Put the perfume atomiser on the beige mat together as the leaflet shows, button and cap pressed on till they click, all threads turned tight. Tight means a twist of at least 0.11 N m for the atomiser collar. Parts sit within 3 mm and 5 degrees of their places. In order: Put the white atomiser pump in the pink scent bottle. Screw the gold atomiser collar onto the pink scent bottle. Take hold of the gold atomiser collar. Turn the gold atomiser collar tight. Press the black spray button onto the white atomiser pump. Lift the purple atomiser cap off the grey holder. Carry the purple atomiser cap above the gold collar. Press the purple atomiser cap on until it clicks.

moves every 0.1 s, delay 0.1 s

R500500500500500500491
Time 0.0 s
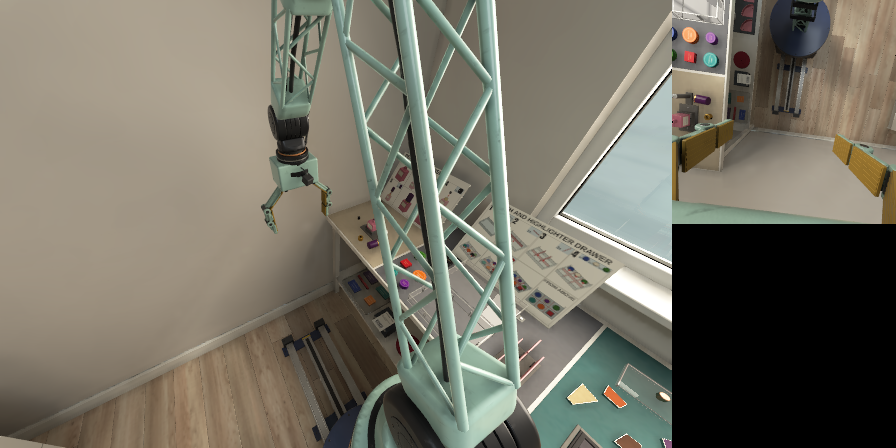C540 R467630409500600500414500450176e503457338

R506502503500498500500
R516506508500494500475
R528511515500490500500
R539514520500486500474
R545516523500484500500
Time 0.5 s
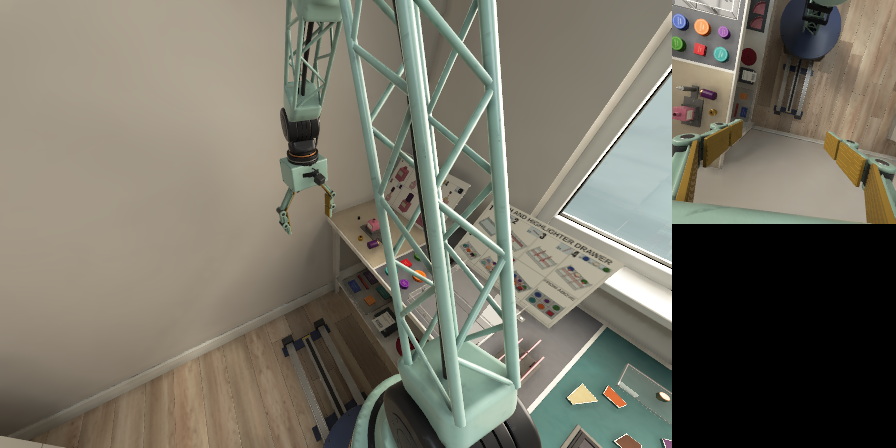C540 R476633413500600500420500440148e505458342

R547517524501483500475
R547517525501483499500
R548516525501483498474
R547517525501483498500
R547517524502483499475
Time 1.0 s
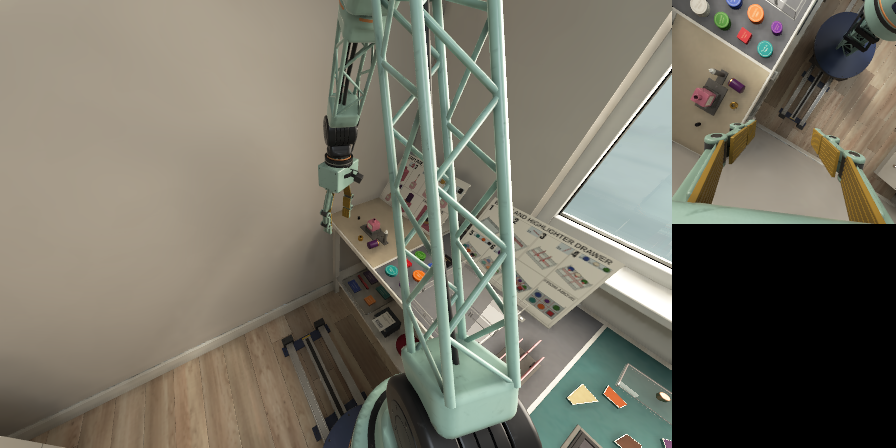C540 R501642427499600499444498417101e517464355

R548517525502483499500
R547517525502483498475
R547517525502483498500
R547517524501483498475
R548516525501483498500
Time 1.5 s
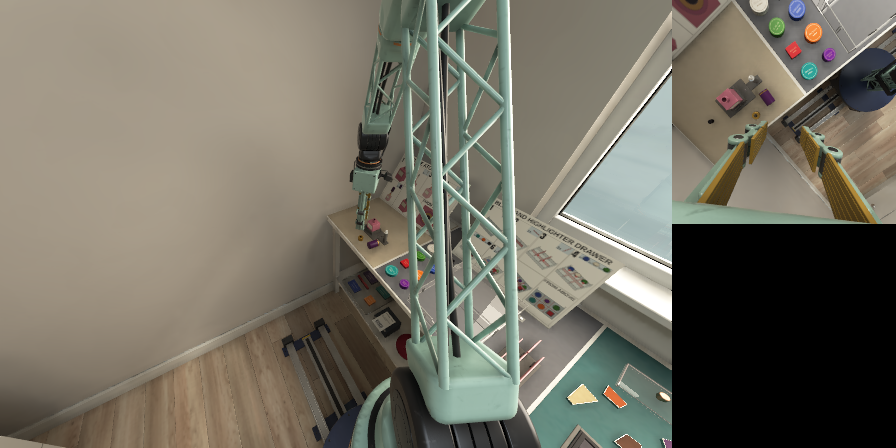C540 R527651440498600499474498403062e531472369

R547517525502483498477
R546517524502483498500
R544516524502484498488
R536516520502487498500
R525515513502491498500
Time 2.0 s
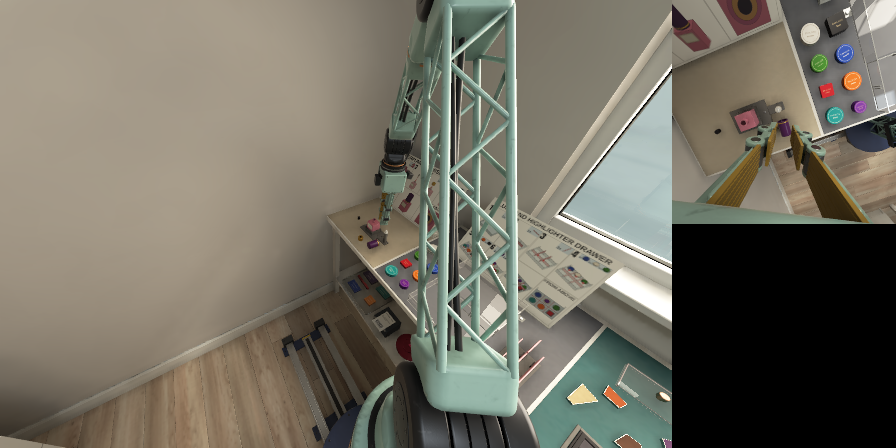C540 R552660453499600499506499400028e546482380

R512514506502496498500
R504512503
R500508501
hold
R500500500
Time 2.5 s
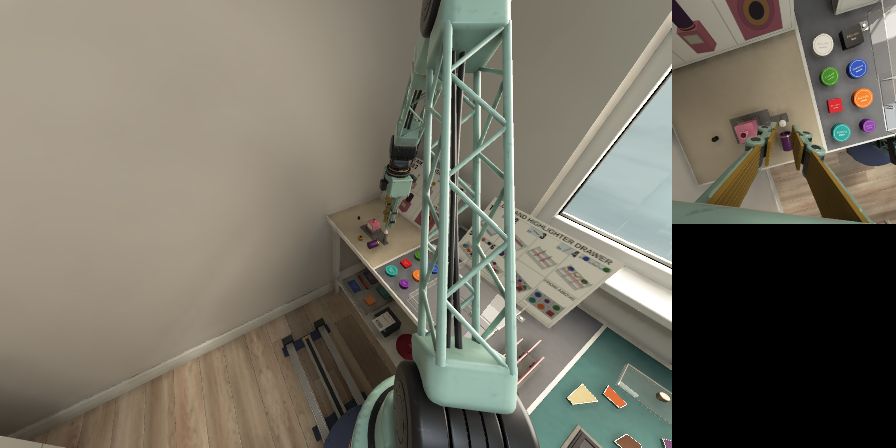C540 R557667456500600500511500401028e550488385

hold
hold
R500506501
R501516502
R502524503
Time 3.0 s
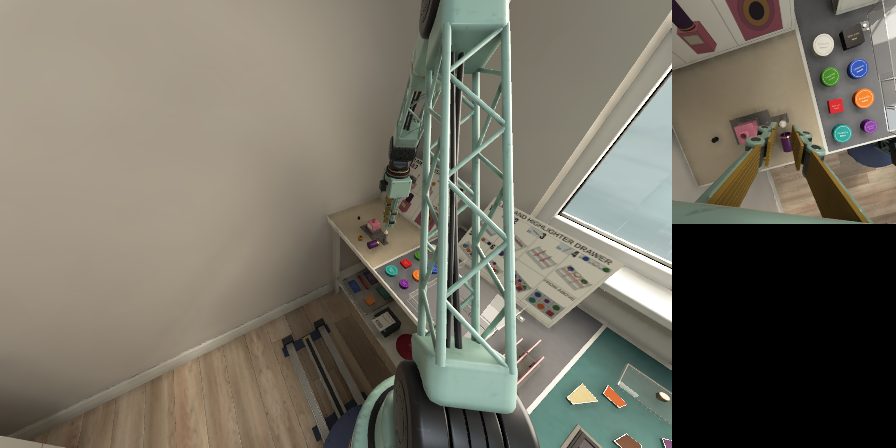C540 R557668456500600500511500401028e550488386

R502525502
R501520501
R500515501
R500508500
R500504500500499500500
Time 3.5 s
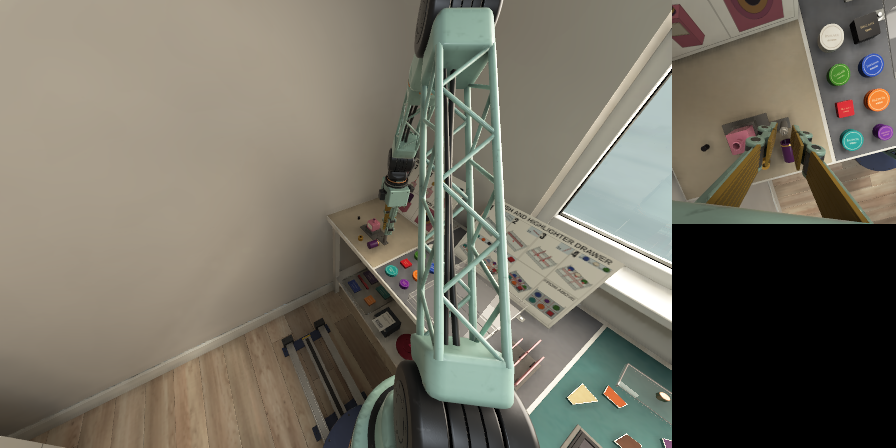C540 R557679457500600500511500401028e551496393

hold
R500499500500500500472
hold
R500500500
hold
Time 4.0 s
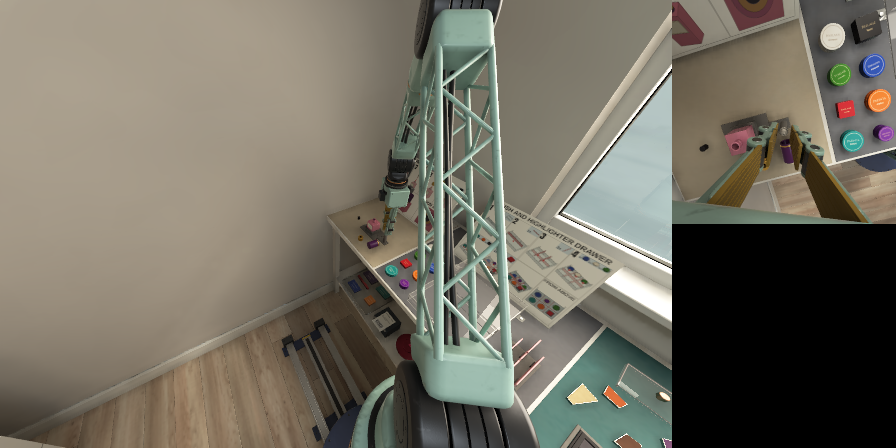C540 R557680457500600500512500401019e551496393

hold
hold
hold
hold
R500490500
R500478500
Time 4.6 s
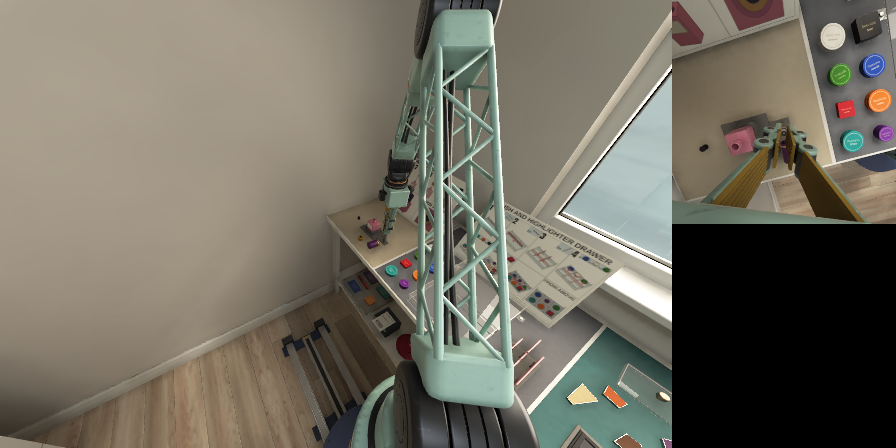C540 R557679457500600500512500401009e551496393

R499464500
R498458502500499500500
R496463507499495500500
R494475512499490500500
R493488514499486500500
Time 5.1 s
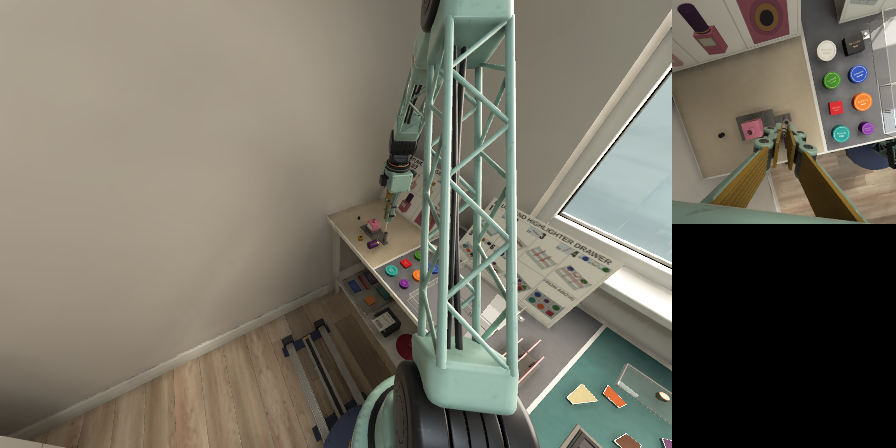C540 R556661459500600501517501402009e549486384

R493493513499483500500
R493496514500483500500
R492497515501483501500
R490498515501482501500
R490498516501482500500
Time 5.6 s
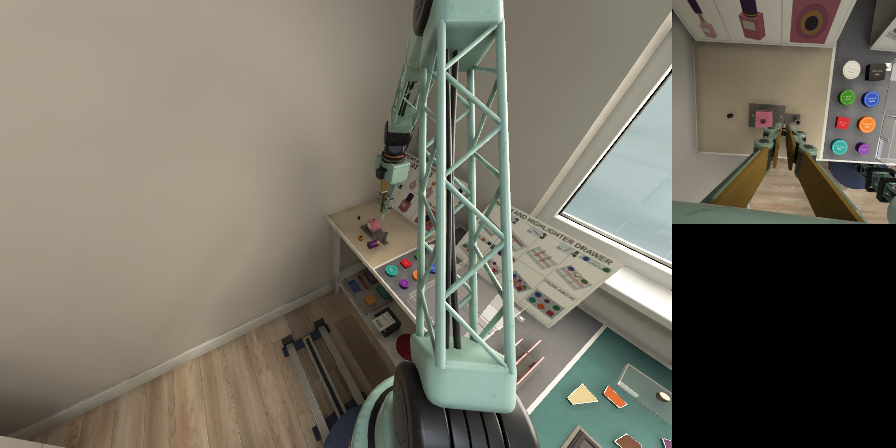C540 R552657467500600500547500412009e546487385

R491498516500483500500
R492497515501483500500
R492497514501484501500
R492497512501486500500
R494499510501488500500
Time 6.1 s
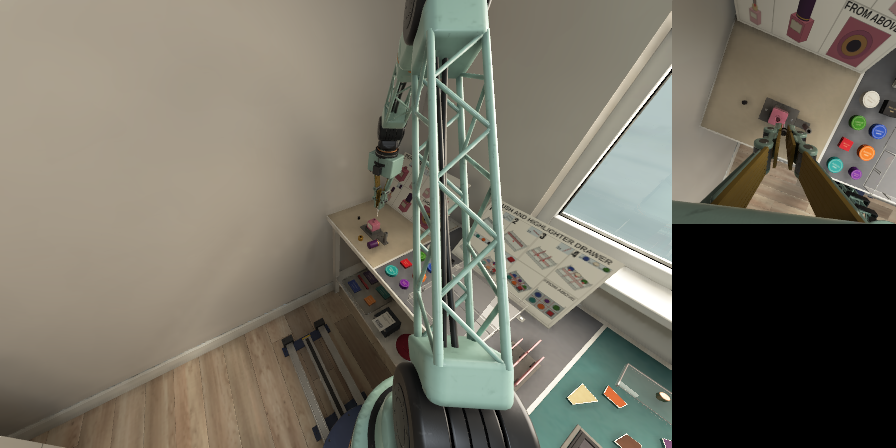C540 R547656475500600500573500432009e543490389

R496502507500491500500
R498505504
R498506503501499501500
R499505502
hold
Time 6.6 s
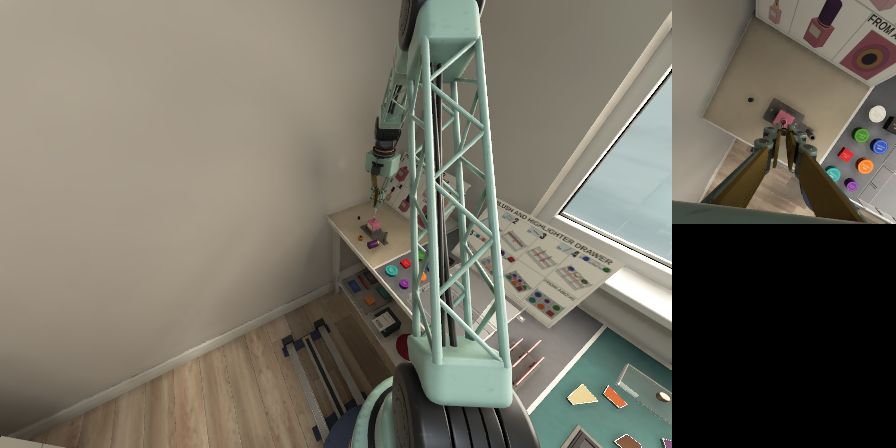C540 R545657478500600500580500440009e542493391

R500502500
hold
R500501500
hold
hold
R500509500
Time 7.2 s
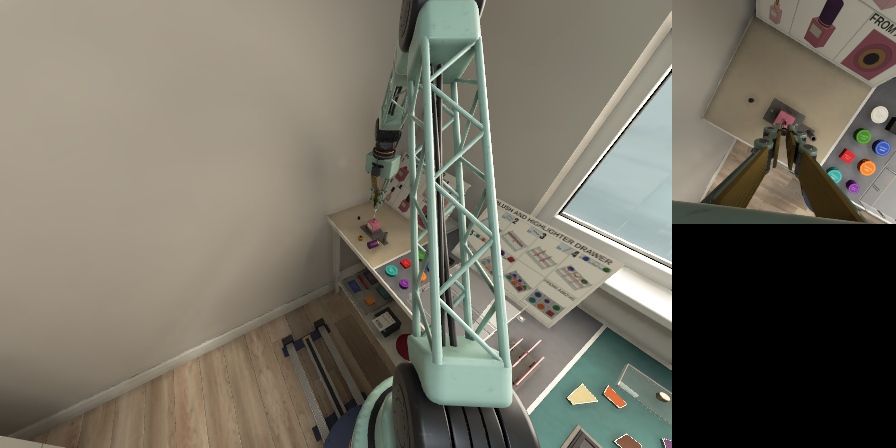C540 R545658478500600500580501440009e542493391

R500518500
R500526501
R500526500
R500522500
R500517500
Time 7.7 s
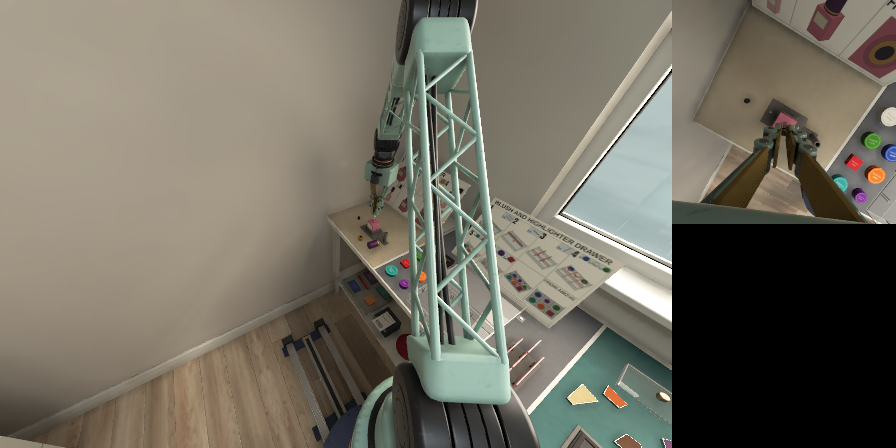C540 R545669478500600500580500440009e543499396

R500513501
R500511500
R500509500
R501508500
hold
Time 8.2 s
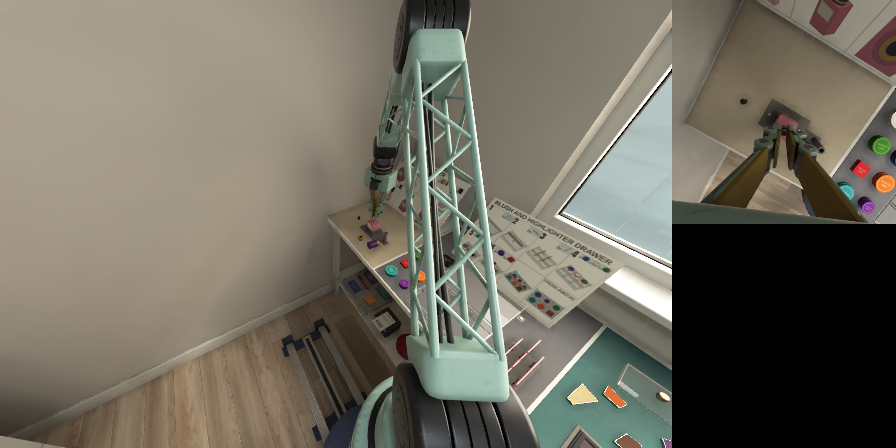C540 R545676478500600500580500440009e543503399

R500501500
hold
hold
R500501500500500500514
hold
hold
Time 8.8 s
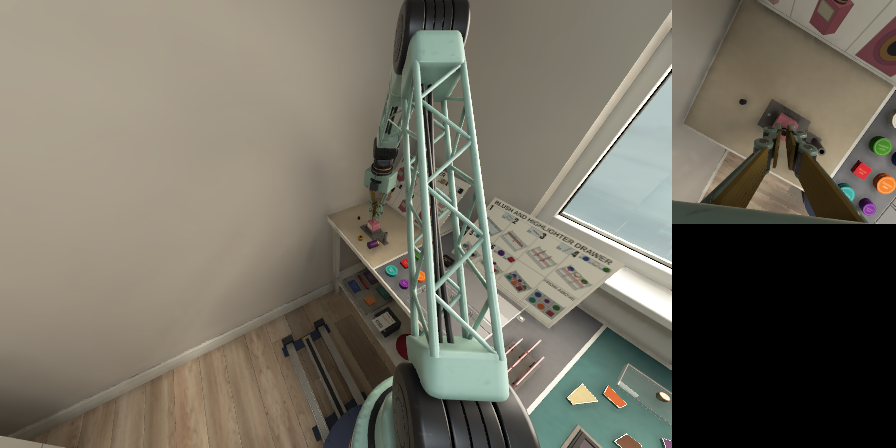C540 R545676478500600500580500440009e543503399

hold
hold
hold
hold
hold
R499489499
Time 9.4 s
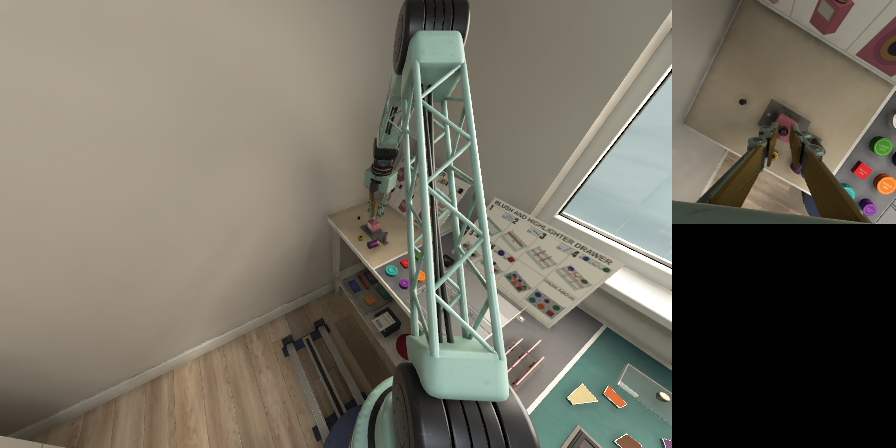C540 R545676478500600500580501440023e543504399

R497479498500499500504
R491477492500495500500
R485486487499491500508
R482496484499487499500
R481504483499483499505
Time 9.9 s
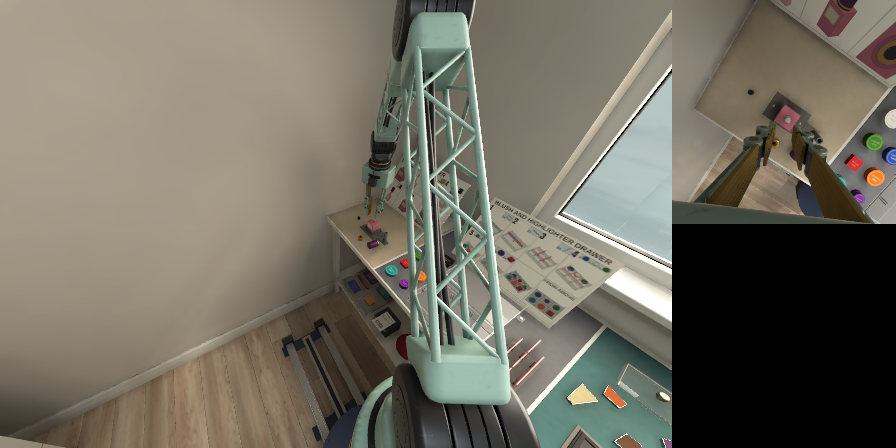C540 R541668474500600500585500448033e540497394

R479511482499482500500
R480516481499482501504
R482519484499484501500
R485522487500488500500
R490525491500494500500
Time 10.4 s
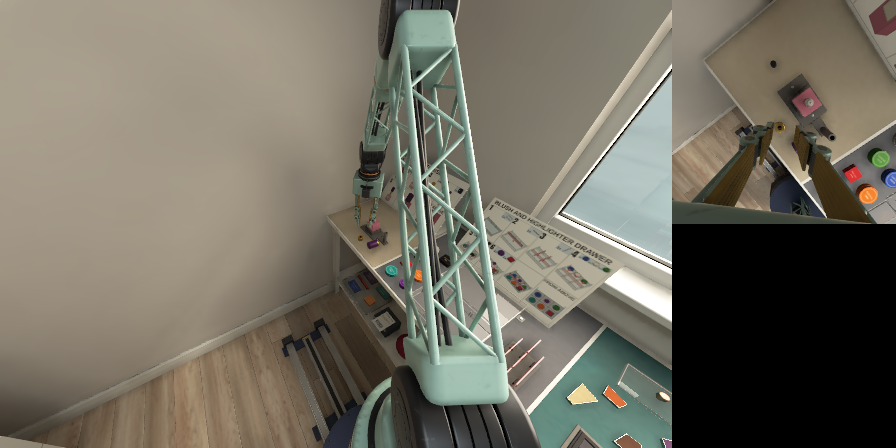C540 R530676465500600500597500478042e533496394

R495525495
R498520498
R499512499
R500504499
R500502500
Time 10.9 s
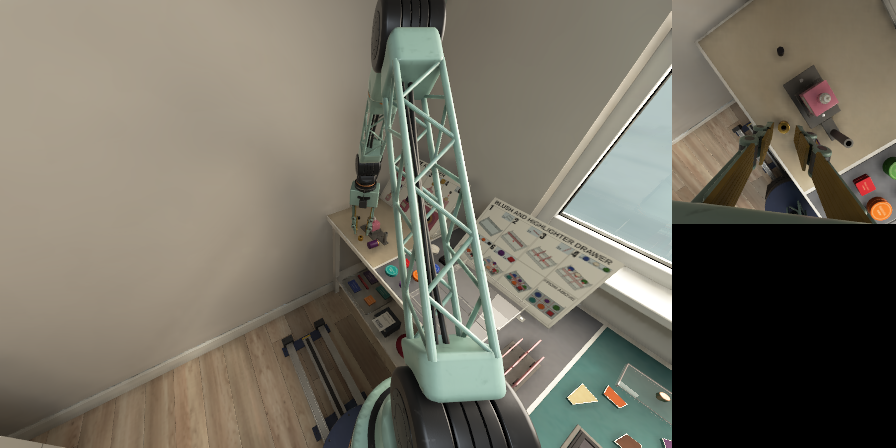C540 R528686462500600500598500481042e531502398

hold
hold
R500507500
R500514500
R500519500
R499517500
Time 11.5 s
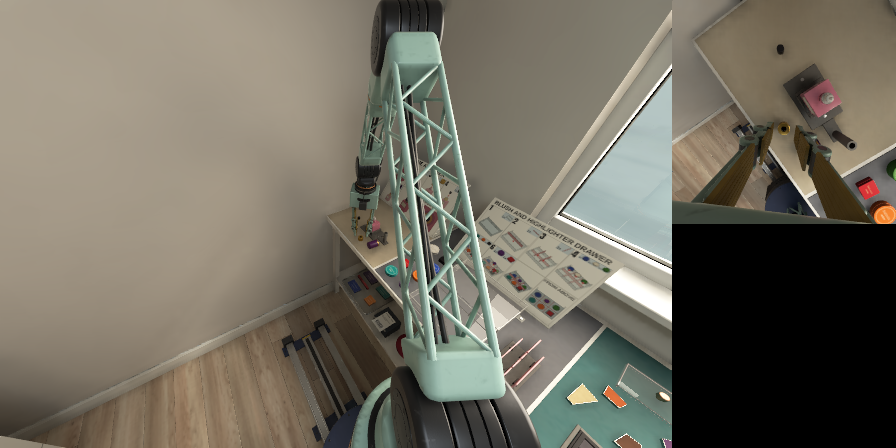C540 R528690462500600500598500481042e531505400

R499513500
R500510500
hold
R500501500
hold
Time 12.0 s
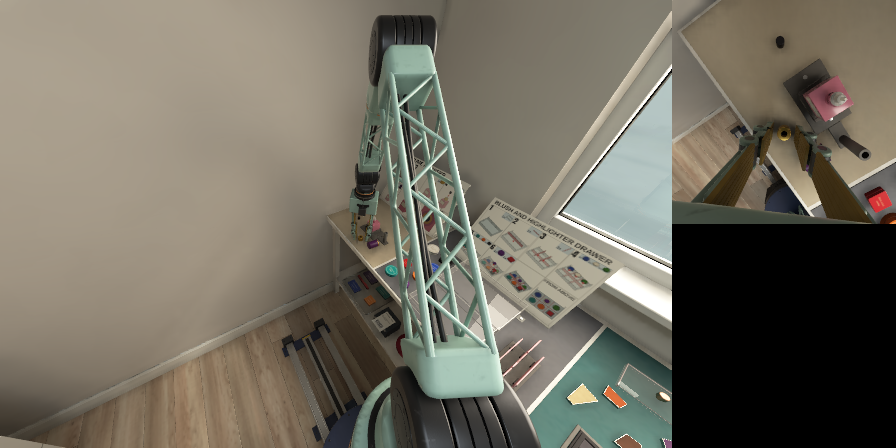C540 R528696462500600500598500481042e531509403

R500500500500500500460
R500500500500500500460
R500500500500500500460
R500500500500500500466
hold
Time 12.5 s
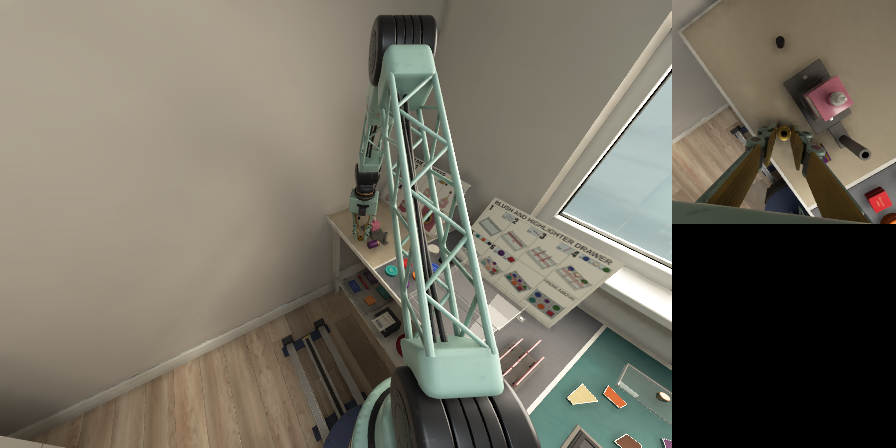C540 R528696463500600500598500481025e531509403

hold
hold
hold
R500489500
R501476501
R503462503
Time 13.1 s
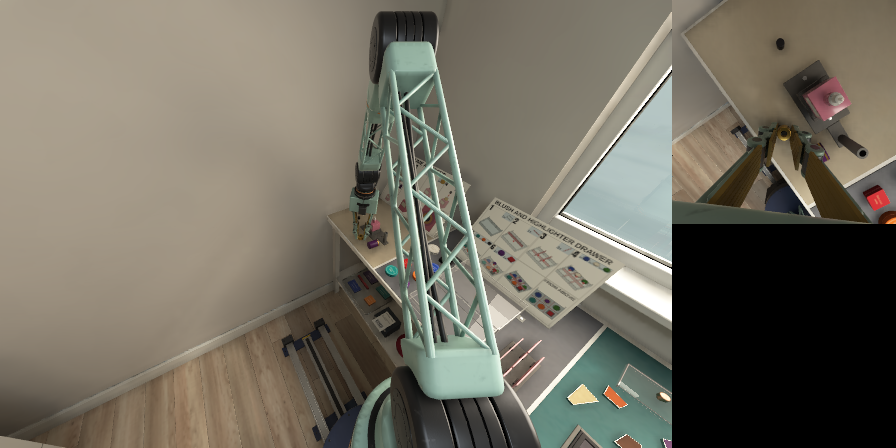C540 R528693462500600500598500481025e531508402

R507456507
R514454513495501501500
R521458520492503502500
R526468526490504503500
R528474527490504502500
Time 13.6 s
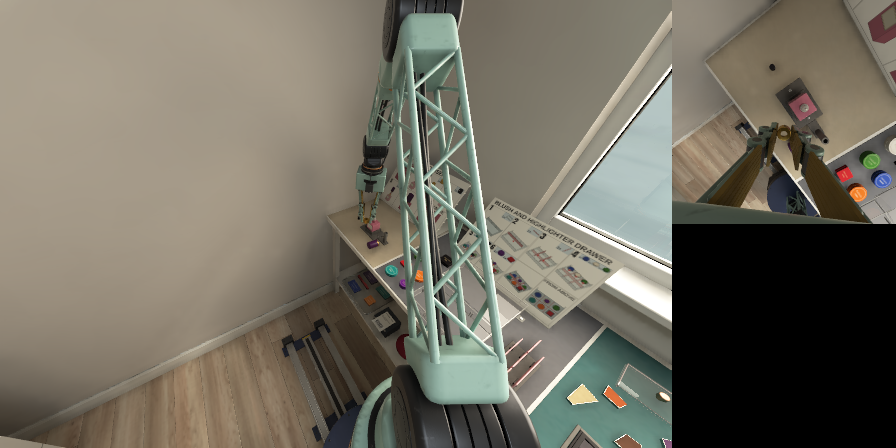C540 R535670469498600494598500478025e536497395

R525482523492504502500
R519488518494503501500
R513496511
R506505506500501500500
R502507502
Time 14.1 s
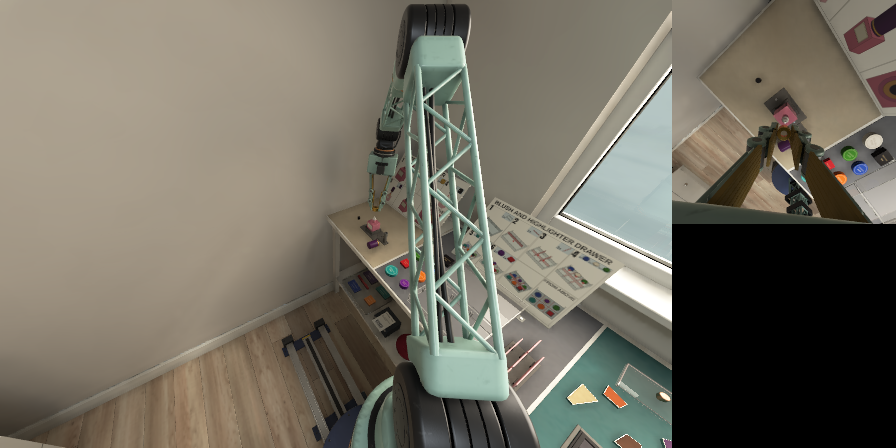C540 R545662479495598483596500473025e545506401

R501504501
R501502500
hold
R500501500
hold
R500501500
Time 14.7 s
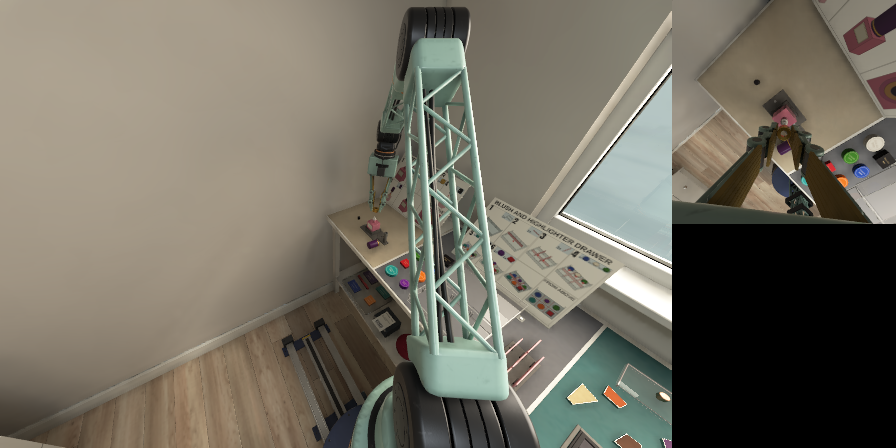C540 R546664479495599484596500473025e545507401

hold
hold
hold
R500507500
R500514500
R500520500
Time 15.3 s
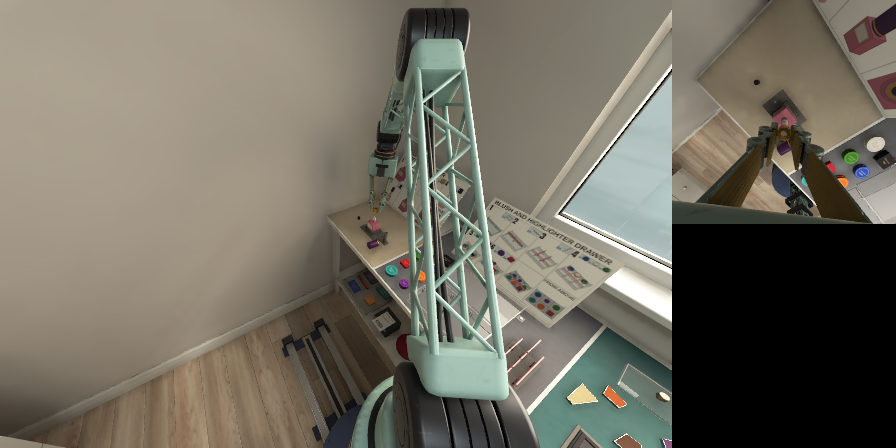C540 R546665480495599484596500473025e545507402

R500519500
R500516501
R500511500
R500507500
R500504500
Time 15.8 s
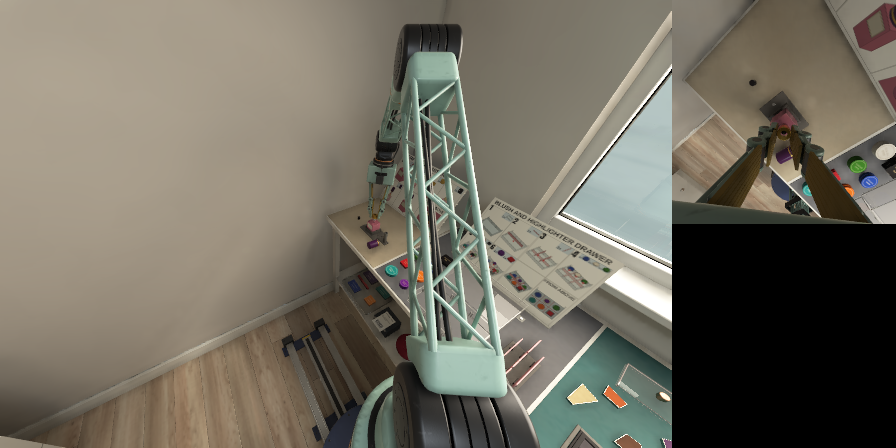C540 R546674479495598483596500473025e545513405

R500503500
R500502499
R500501499
R500501499
R499501499
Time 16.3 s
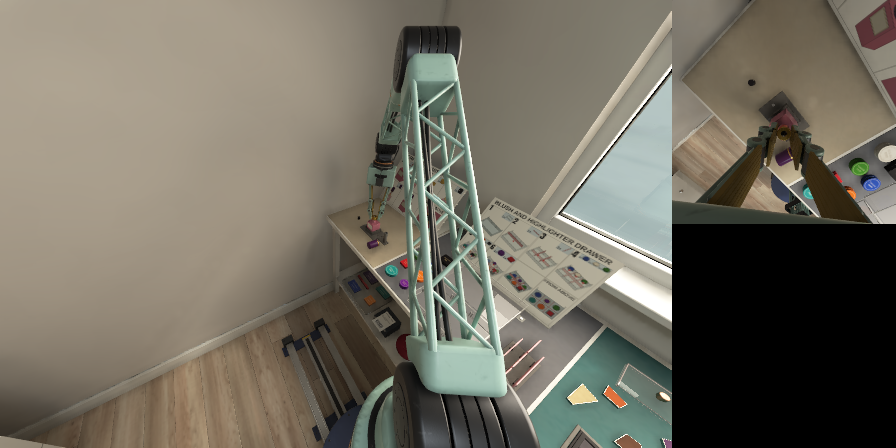C540 R546676479495599484596500473025e545513406

R499501498
R499501498502500499500
R500502498505500498500
R500501498508500497500
R500501498509500497500
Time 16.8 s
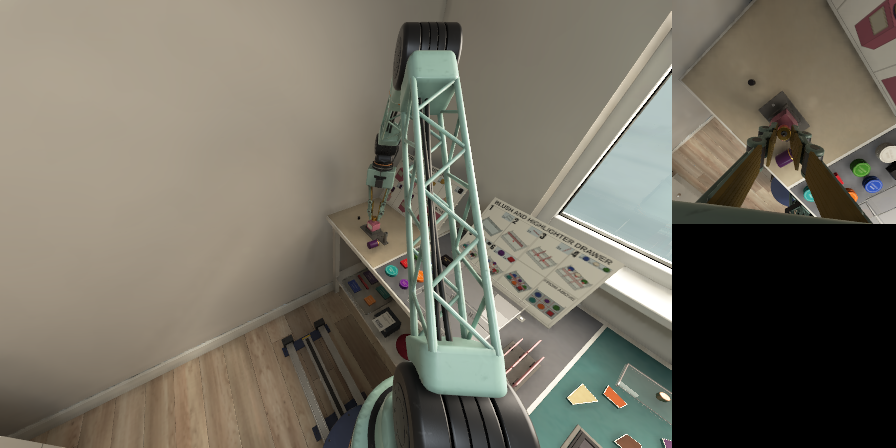C540 R545677478496599487596500472025e545511404

R499500499508500497500
R499500499506500498500
R499500499503499499500
R500499500
hold
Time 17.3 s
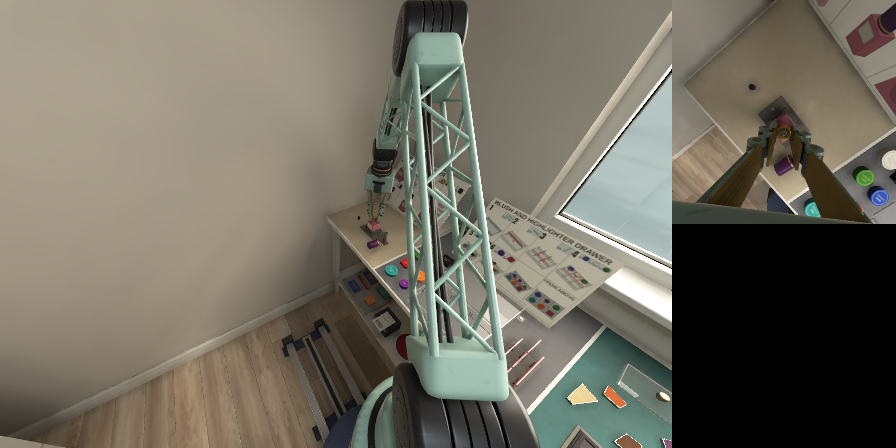C540 R545677478500600500596500473025e542504400

hold
R500503500
R500505500500503500500
R500504500500518500500
R500502500500533500500
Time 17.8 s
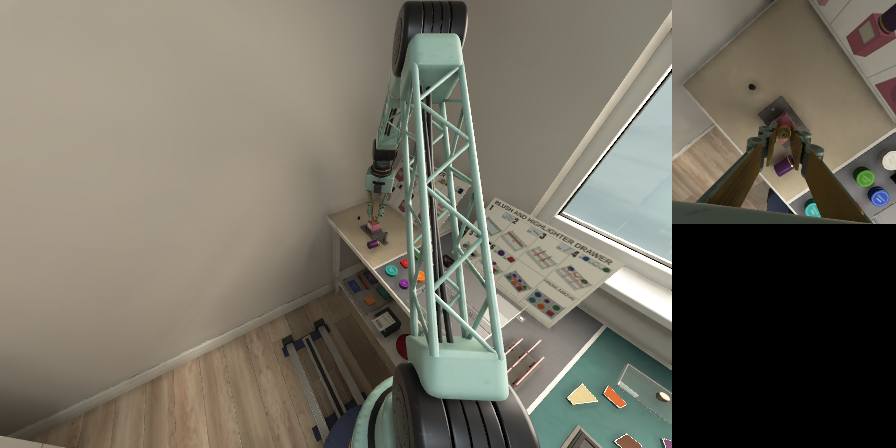C540 R545678478500600500596500472025e542505400

R500502500500540500500
R500502500500541500500
R500502500500541500500
R500502500500541500500
R500502500500541500500
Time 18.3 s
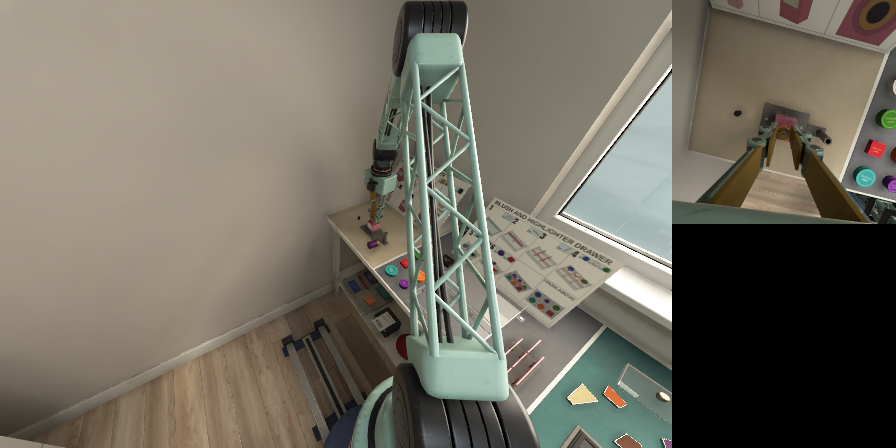C540 R545678478500600500554500416025e543505400

R500502501500541500500
R500502501500541500500
R500502500500541500500
R500502500500541500500
R500502500500541500500
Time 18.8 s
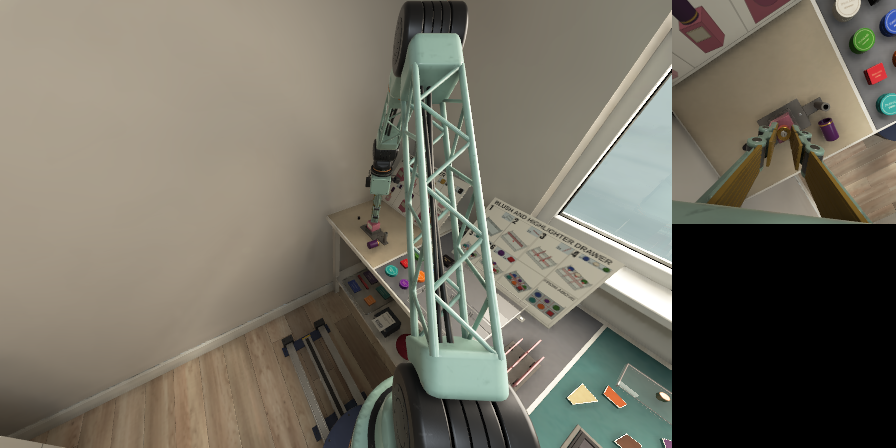C540 R545678478500600500479500402025e543505400

R500502500500541500500
R500502500500541500500
R500502501500541500500
R500502501500541500500
R500502501500541500500
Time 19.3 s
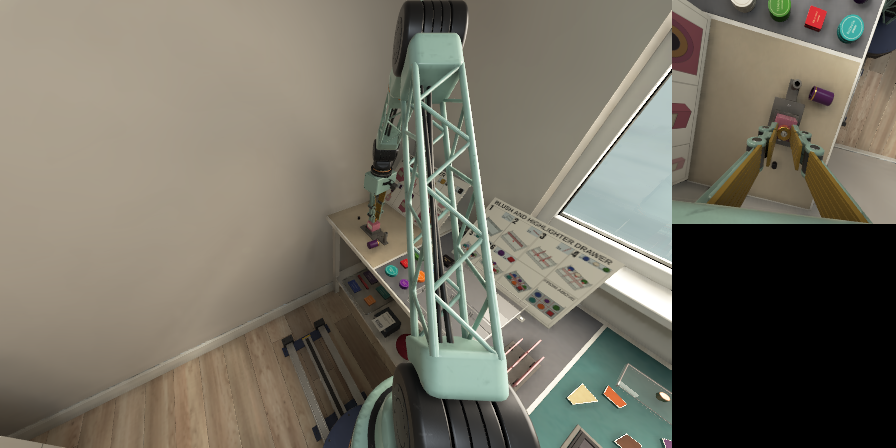C540 R545678478500600500416500445025e543505400

R500502500500541500500
R500502500500541500500
R500502501500541500500
R500502501500541500500
R501502501500541500500
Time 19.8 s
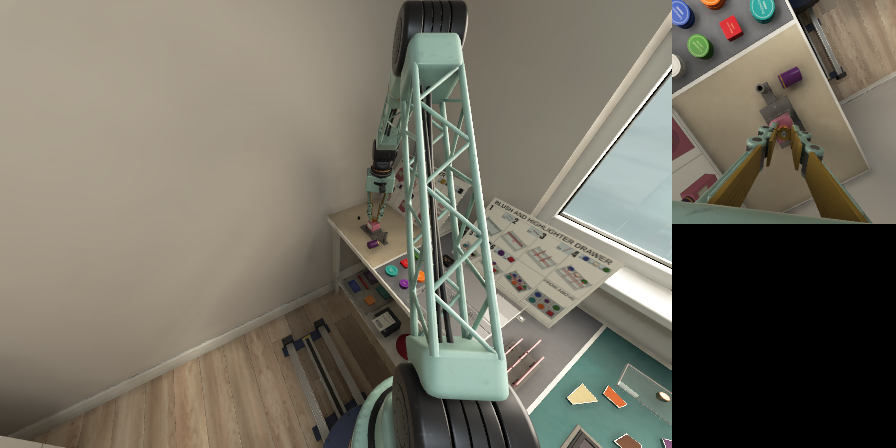C540 R545678478500600500402500520025e542505400

R501502500500541500500
R501502500500541500500
R500502500500541500500
R500502500500541500500
R500502500500541500500
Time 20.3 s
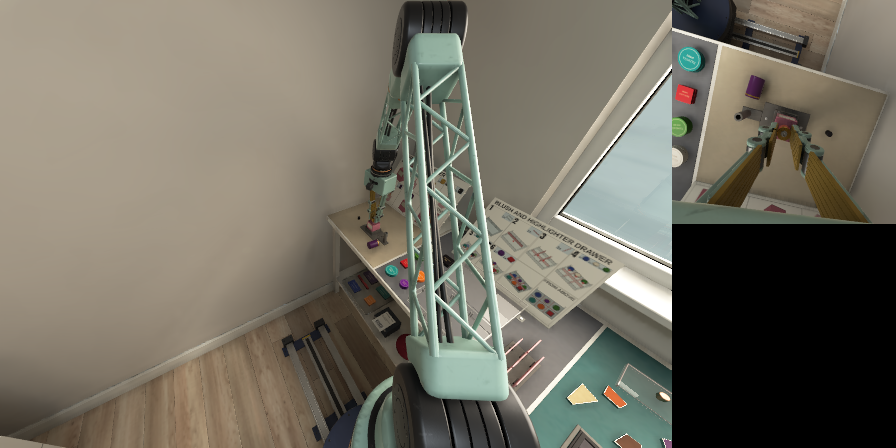C540 R545678478500600500445500583025e542505400

R501502500500541500500
R501502500500540500500
R501502500500541500500
R500502500500541500500
R500502500500541500500
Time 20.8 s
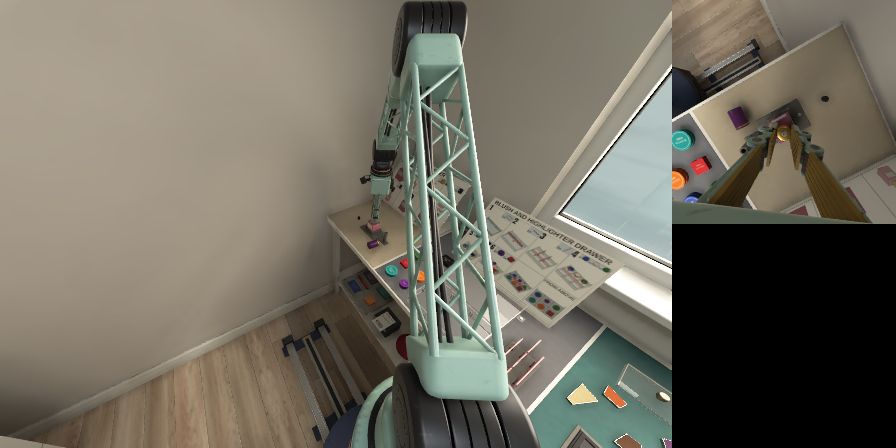C540 R545678478500600500519500598025e542505400

R501502500500541500500
R501502500500541500500
R501502500500541500500
R500502500500541500500
R500502500500541500500
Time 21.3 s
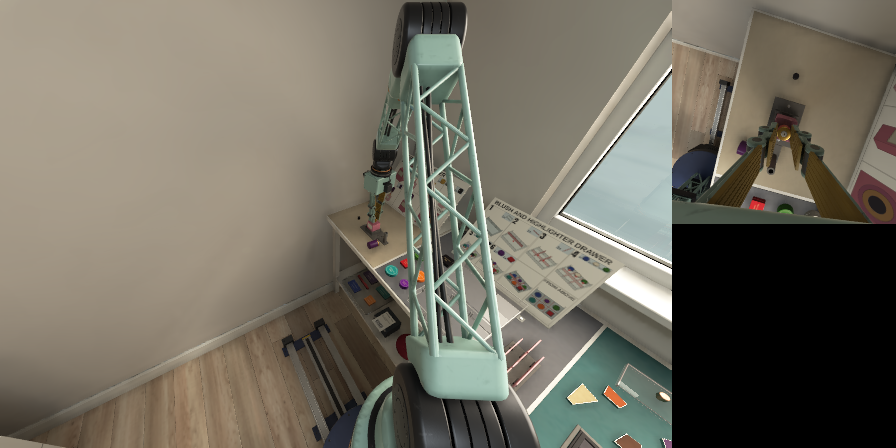C540 R545678478500600500582500557025e542505400

R500502500500523500510
R500502500500490500509
R500502500500467500500
R500502500500460500500
R501500499500460500500
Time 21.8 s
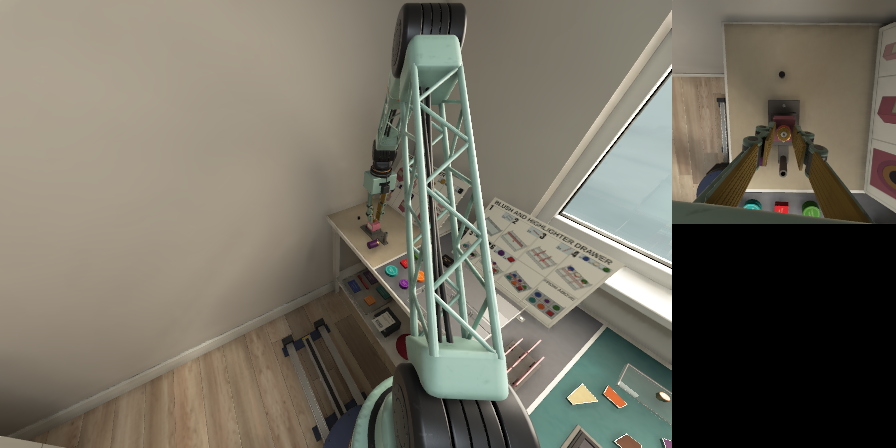C540 R545679478500600500589500546034e542505401

R500500500500461500500
R500500500500461500500
R500500500500461500500
R500500500500461500500
R500499500500461500500
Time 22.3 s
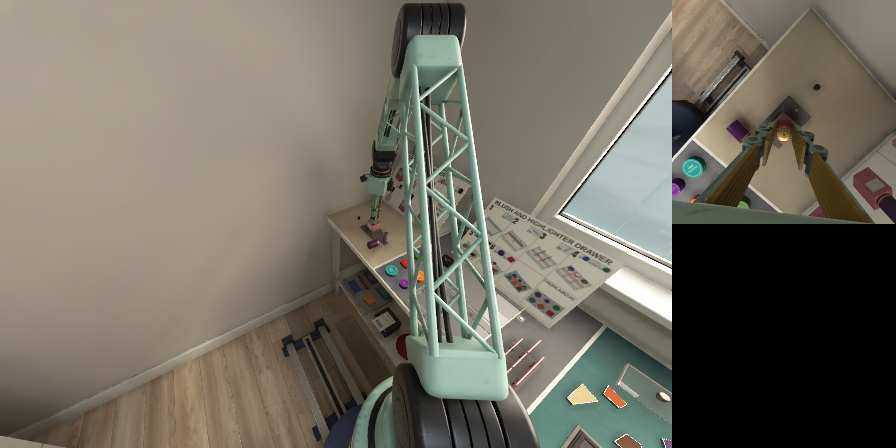C540 R545679478500600500533500595034e542505401

R500500500500461500500
R500500500500461500500
R500500500500461500500
R500500500500460500500
R500500500500461500500
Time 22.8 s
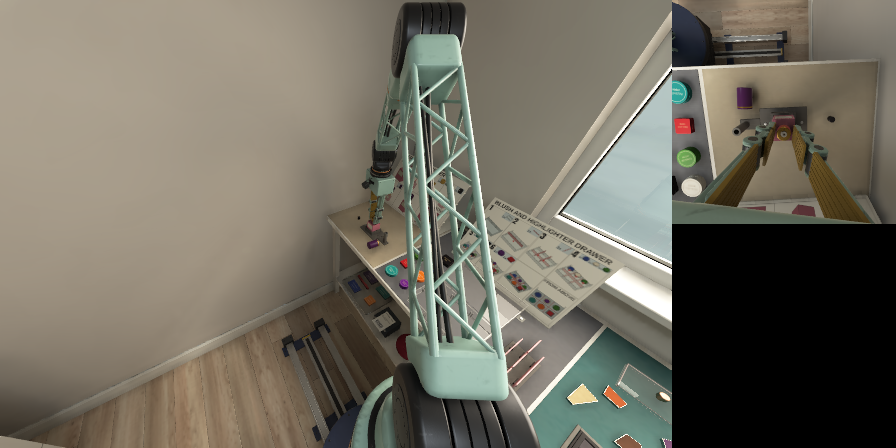C540 R545679478500600500459500591034e542505400

R500500500500461500500
R500500500500461500500
R500500500500461500500
R500500500500461500500
R500500500500461500500
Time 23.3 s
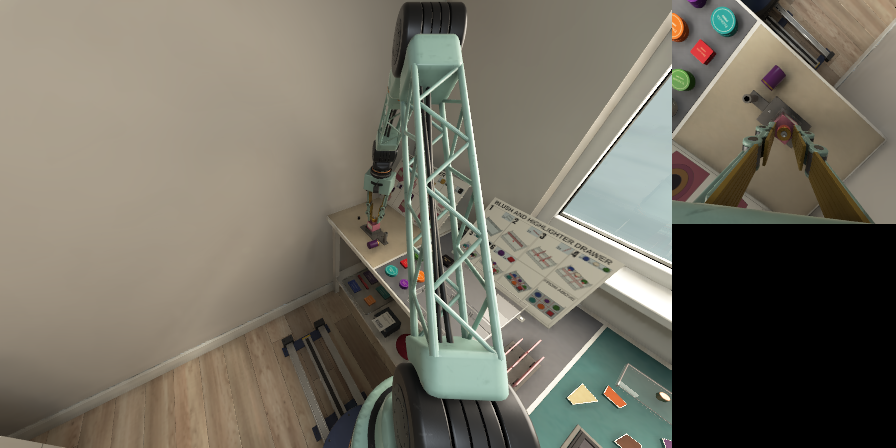C540 R545679478500600500407500538034e542505400

R500500500500461500500
R500500500500461500500
R500500500500461500500
R500500501500461500500
R500500500500461500500
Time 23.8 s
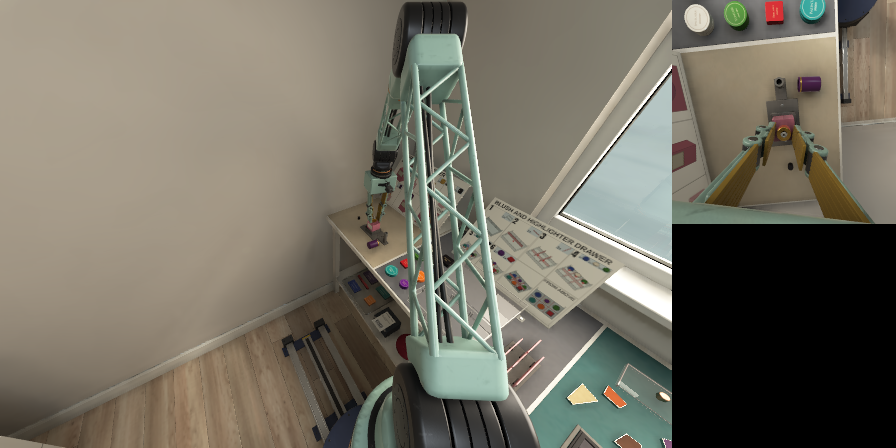C540 R545679478500600500407500464034e543505400

R500500500500460500500
R500500500500460500500
R500500500500461500500
R500500500500461500500
R500500500500461500500
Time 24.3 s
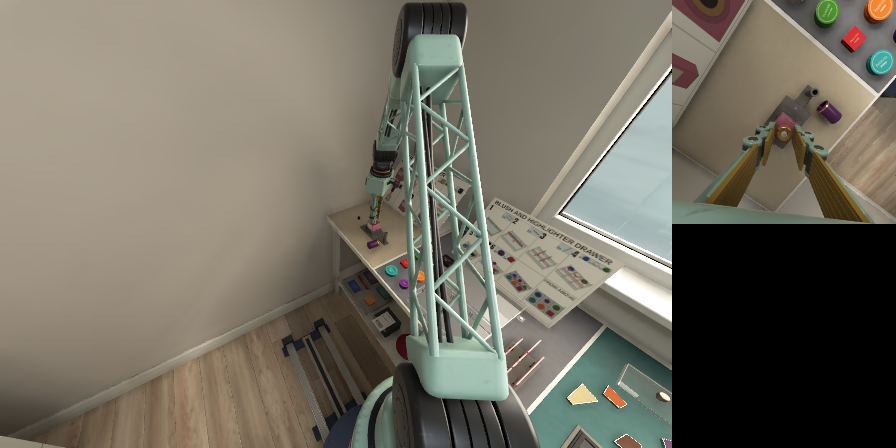C540 R545679478500600500457500410034e543505400

R500500500500461500500
R500500499500461500500
R500500500500461500500
R500500500500461500500
R500500500500461500500
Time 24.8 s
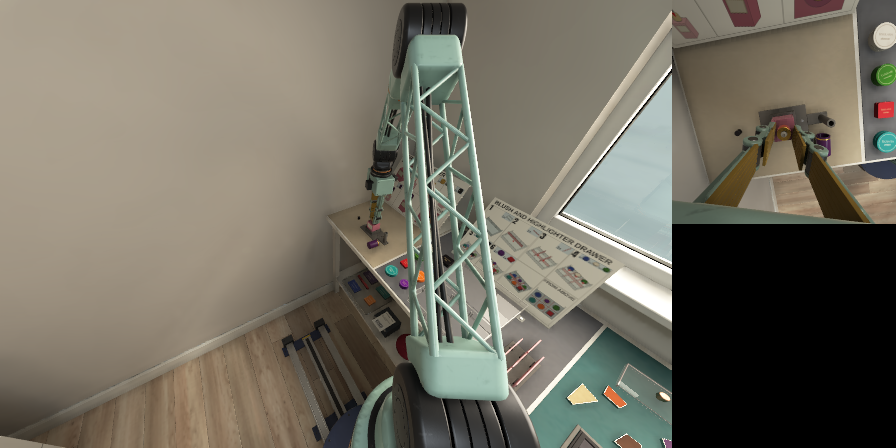C540 R545679478500600500530500405034e543505401

R500500500500461500500
R500500500500461500500
R500500500500461500500
R500500500501461500500
R500500500501470500500
